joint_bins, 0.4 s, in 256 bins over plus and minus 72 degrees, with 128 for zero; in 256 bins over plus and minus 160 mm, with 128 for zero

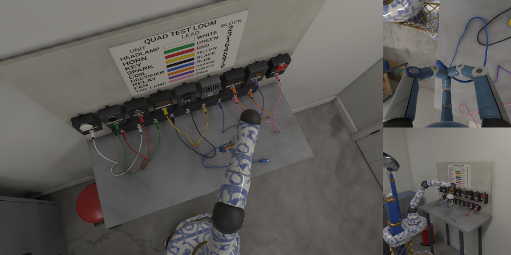R joints 24 27 -11 77 1 93 -12, 422 -239 157, -28 11 -95, 88 -37 -30, 0, tips 0 -6 131, 8 3 134, -8 3 134. Torso joints 476. Base. Camera 260 15 1225, 30 -10 -95, -30 -95 0

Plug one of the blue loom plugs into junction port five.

126 127 123 130 140 129 160 27 128 128 128 128 128 128 128 128 128 128 128 128 128
